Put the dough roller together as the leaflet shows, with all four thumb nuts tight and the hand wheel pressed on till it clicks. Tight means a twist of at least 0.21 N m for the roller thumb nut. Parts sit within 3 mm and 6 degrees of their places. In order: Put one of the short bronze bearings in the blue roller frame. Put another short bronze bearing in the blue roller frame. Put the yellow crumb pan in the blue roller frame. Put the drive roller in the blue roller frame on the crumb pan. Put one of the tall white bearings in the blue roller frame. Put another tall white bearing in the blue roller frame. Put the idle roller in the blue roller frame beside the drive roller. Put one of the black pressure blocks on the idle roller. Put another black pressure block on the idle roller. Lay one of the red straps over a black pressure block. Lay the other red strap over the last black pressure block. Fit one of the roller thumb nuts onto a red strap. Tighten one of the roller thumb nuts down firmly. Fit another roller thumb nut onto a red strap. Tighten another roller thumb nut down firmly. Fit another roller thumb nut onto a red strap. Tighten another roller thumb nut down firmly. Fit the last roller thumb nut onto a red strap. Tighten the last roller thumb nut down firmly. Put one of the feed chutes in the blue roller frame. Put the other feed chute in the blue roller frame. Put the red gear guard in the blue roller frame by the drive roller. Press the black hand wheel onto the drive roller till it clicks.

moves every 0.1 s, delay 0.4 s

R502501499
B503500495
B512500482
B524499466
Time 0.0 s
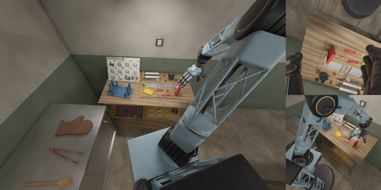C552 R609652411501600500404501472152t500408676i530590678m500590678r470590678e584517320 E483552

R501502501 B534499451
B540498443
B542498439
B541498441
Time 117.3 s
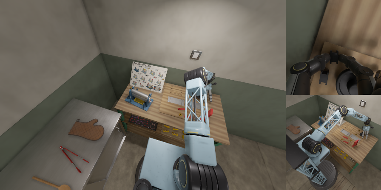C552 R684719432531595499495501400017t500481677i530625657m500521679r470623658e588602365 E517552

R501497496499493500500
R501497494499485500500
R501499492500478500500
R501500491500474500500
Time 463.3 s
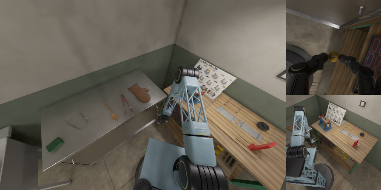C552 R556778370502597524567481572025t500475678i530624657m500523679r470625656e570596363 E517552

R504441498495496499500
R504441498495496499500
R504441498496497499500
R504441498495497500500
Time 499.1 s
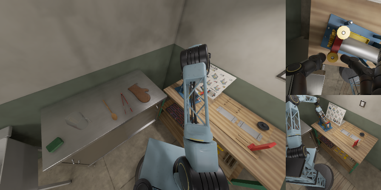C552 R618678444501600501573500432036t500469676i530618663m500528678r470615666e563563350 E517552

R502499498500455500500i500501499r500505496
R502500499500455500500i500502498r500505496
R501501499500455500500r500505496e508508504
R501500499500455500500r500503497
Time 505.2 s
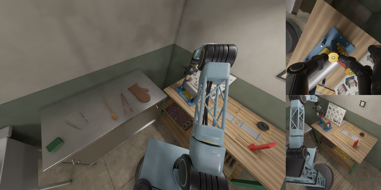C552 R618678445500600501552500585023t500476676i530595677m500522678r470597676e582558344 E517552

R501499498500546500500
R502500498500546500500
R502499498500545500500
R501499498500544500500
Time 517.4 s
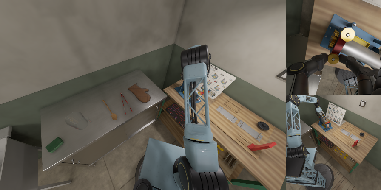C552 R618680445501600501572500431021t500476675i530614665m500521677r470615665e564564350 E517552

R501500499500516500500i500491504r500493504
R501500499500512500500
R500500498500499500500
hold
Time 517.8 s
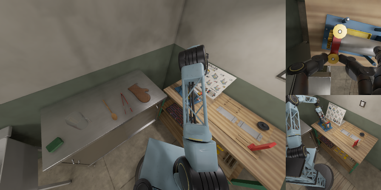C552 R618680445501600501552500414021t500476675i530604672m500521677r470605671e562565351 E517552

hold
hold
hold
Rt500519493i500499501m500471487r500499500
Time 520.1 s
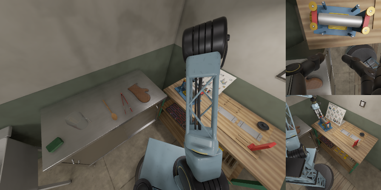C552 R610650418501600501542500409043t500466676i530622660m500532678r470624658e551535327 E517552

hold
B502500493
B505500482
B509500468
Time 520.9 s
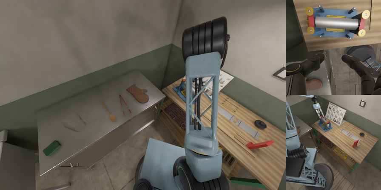C552 R610650418502600500542500409043t500466676i530625657m500532678r470625657e550535327 E517552

R502501499 B520499429
B520498428
B519499431
B519499437
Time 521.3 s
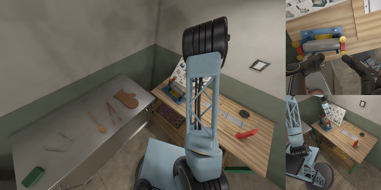C552 R611650418502600500542500409043t500466676i530625657m500532678r470625657e551535327 E517552

B517499443
B513499451
R500499498 B510499463
B507499476
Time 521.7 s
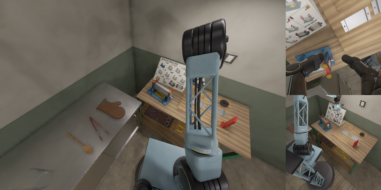C552 R611650421501600500542500409043t500466676i530625657m500532678r470625657e550536330 E517552

hold
R499500499
hold
hold
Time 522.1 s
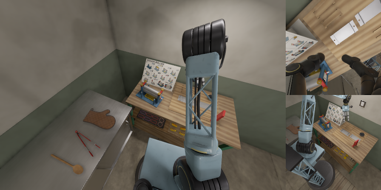C552 R611649421501600501542500409043t500466676i530625657m500532678r470625657e552536332 E517552

hold
hold
R501501499
hold
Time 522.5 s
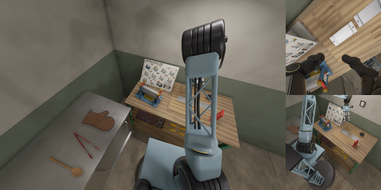C552 R611649421501600501542500409043t500466676i530625657m500532678r470625657e553536332 E517552

hold
hold
Rt500497501i500499501m500503501r500499501 B500500500
Rt500485505i500492507m500515505r500492507
Rt500464506i500480515m500530505r500480515
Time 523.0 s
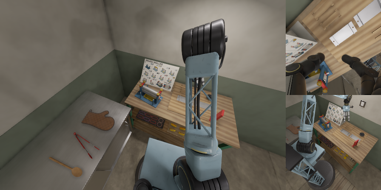C552 R611649421501600501542500409043t500466676i530625657m500532678r470625657e553536332 E517552

Rt500452501i500475517m500547501r500475517
Rt500457496i500477513m500543496r500478513
Ri500483508r500483508
Rt500486495
hold
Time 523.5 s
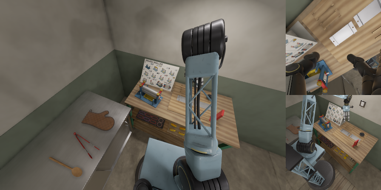C552 R611649421501600501542500409072t500451681i530616664m500547682r470617664e553536332 E517552

hold
R501494499t500501499i500496500m500498499r500496500
R502490499500499500500t500504500i500495500m500496500r500495500
R507505495500493500500t500504500i500496500m500496500r500496500
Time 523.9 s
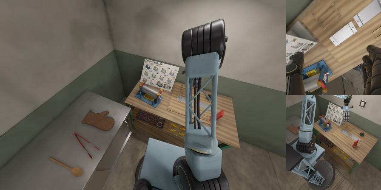C552 R611649421501600501542500409152t500410677i530591678m500589679r470591678e553536332 E517552

R513528492500487500500t500505502i500498501m500498501r500498501
R517547490500482501500t500500499i500499500m500500499r500499500
R518557489500478501500t500502501i500498500m500499500r500499500
R517561488500478500500t500509502i500495501m500495501r500495501
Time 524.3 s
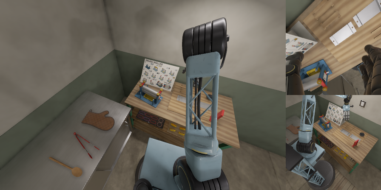C552 R611647421502600501544500410151t500412676i530586678m500586678r470586678e553535332 E517552

R517562489500479500500t500499499i500501499m500500499r500501499
R516563489500479500500m500501499r500501499
R515562490501479500500
R511557491501483500500
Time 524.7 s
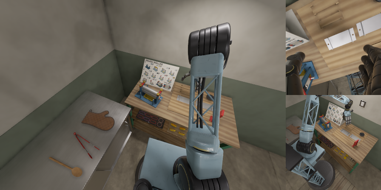C552 R618667417501600500568500426147t500414677i530584679m500585678r470584679e559539335 E517552

R508550493501488500500m500501500
R505538497501493500500
R503526499501497500500
R501513500501499500500
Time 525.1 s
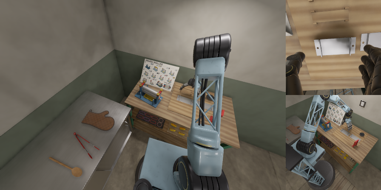C552 R624693412500600500587500451148t500413676i530585678m500584678r470584678e570548343 E517552

R501507499
hold
hold
hold
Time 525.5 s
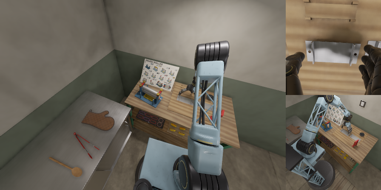C552 R625708411500600501591500459149t500413676i530585678m500585678r470585678e577556348 E517552

hold
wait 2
R501502500
R501502501
hold
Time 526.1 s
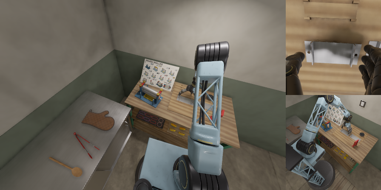C552 R625708411500600501591500459149t500413676i530585678m500585678r470585678e577556348 E517552

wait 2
R501505500
R500509500
R500513499
R501515499
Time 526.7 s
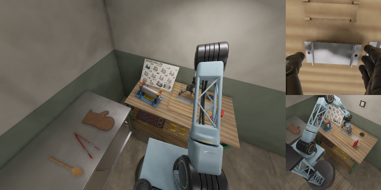C552 R625709411500600501591500459149t500413676i530585678m500585678r470585678e577557348 E517552

R501515499
R500513500
R500509500
R501505500
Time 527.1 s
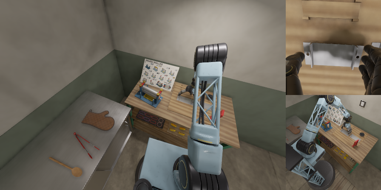C552 R625712411500600501591500459149t500413676i530585678m500585678r470585678e578558349 E517552

R501503499
hold
hold
R501501500
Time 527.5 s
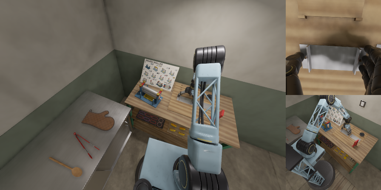C552 R625717411500600501591500459149t500413676i530585678m500585678r470585678e579561351 E517552

Rt500502500i500498500m500497500r500498500
Rt500505500i500494500m500494500r500495500
Rt500505500r500495500
Rt500504500i500495500m500495500r500495500
Rt500503500i500495500m500495500r500495500
Ri500495500m500495500r500495500
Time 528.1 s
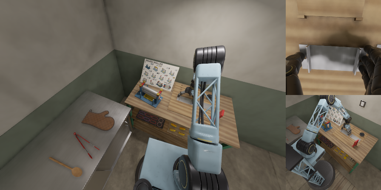C552 R625717411500600501591500459148t500413676i530585678m500584678r470584678e579562351 E517552

Rt500503500i500495500m500499500r500495500
Rt500498500i500501500r500495500
Rt500504501i500498500m500497500r500499500
Rt500511502i500495501m500493501r500496501
Rt500518504i500491502m500490502r500493502
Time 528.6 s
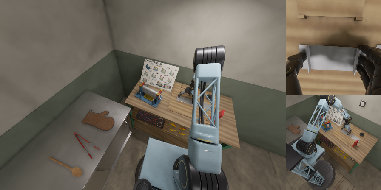C552 R625717411500600501591500459134t500419676i530575678m500576678r470576678e579562351 E517552

Rt500518503i500491502r500492502
R501500500t500519503i500489502m500489502r500490502
R501495500i500489501r500490501
R500486501m500489501
R495473502500501500500
R487464504500502500500
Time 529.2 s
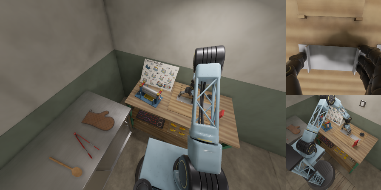C552 R625717411500600501591500459131t500420676i530574678m500574678r470574678e579562351 E517552

R473462509500503500500
R460464514499503500500
R450471517499503500500
R445478518499503500500
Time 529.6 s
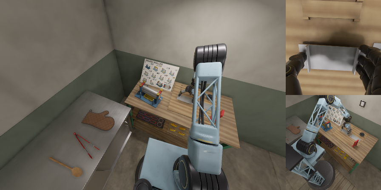C552 R624711412500600501591500459131t500420676i530574678m500574678r470574678e576558349 E517552

R442485518500503501500
R442489519500503500500
R442490519500503500500
R441490519500503501500
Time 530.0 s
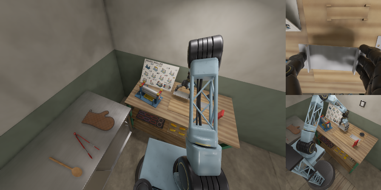C552 R608695417501600501589500454131t500420676i530573678m500574678r470574678e563549344 E517552

R441491519500502501500
R442491519500502500500
R442492519500503500500e455514499
R442493518500504500500
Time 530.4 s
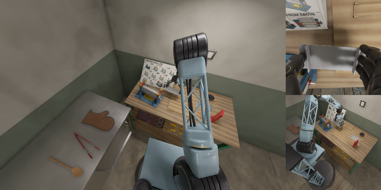C552 R583689426501600501587500450131t500420676i530573678m500574678r470574678e547548342 E517552

R447496517500503501500
R455500515500502501500
R472507509
R486511504
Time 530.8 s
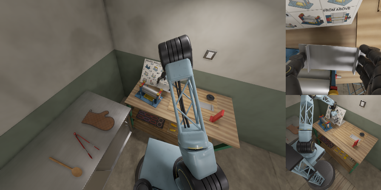C552 R560686433501600501585500447131t500420676i530573678m500574678r470574678e533550341 E517552

R497510501
R501505500
hold
hold
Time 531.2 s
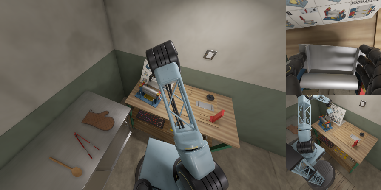C552 R538685441501600501582500443131t500420676i530573678m500574678r470573678e523555342 E517552

R502500500
hold
hold
R500501497
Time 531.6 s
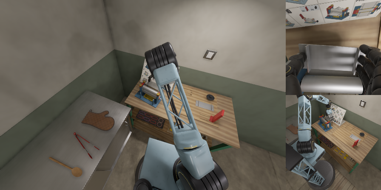C552 R536688441500600501582500443131t500420676i530573678m500574678r470573678e523557343 E517552

R499501495
R499501494
R499501494499500501500
R499502494
R499503495
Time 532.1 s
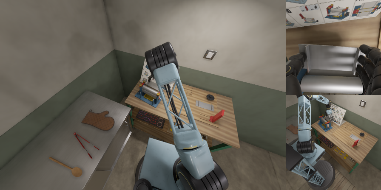C552 R536688440500600501582500443131t500420676i530573678m500574678r470573678e523557343 E517552

R498503495
R498503495
R499503495499500501500
R500503496
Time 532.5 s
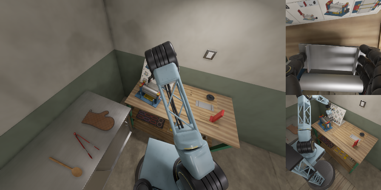C552 R535689438500600500582500443131t500420676i530573678m500574678r470573678e522556342 E517552

R501505497
R500506498
R501506499
R501507500
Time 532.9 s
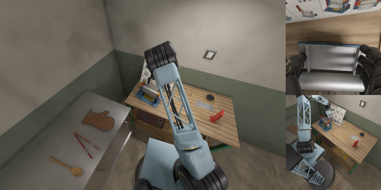C552 R534690437499600499582501443131t500420676i530573678m500574678r470573678e522555341 E517552

R501500500500500500500
hold
hold
hold
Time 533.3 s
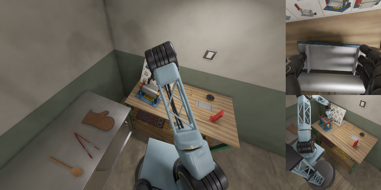C552 R534691436498600500582502443131t500420676i530573678m500574678r470573678e522555342 E517552

hold
hold
R501500500500499499500
R503497502
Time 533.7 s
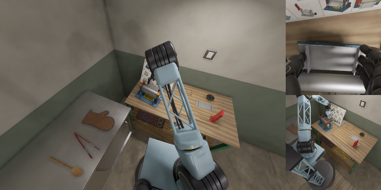C552 R534691436498600500582502443131t500420676i530573678m500574678r470574678e523555342 E517552

R505493505
R508493509
R509496511
R507498509
R505499504
